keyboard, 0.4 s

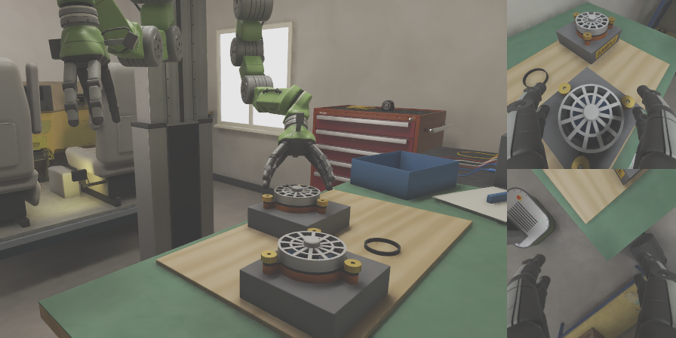R -273 67 658, 13 99 -9, 17 -11 -98, 126, tips 18 -74 147, 18 74 147, -18 74 147, -18 -74 147. L 105 227 836, -3 66 -75, -100 0 4, 126, tips 18 73 147, 18 -73 147, -18 -73 147, -18 73 147. Base. Camera 351, 0 23 97, 100 -1 0

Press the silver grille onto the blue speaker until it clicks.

L> a1 r12 w1 i15 l1 x26 thumb 0 -12 0 index 0 14 0 middle 0 15 0 ring 0 -15 0
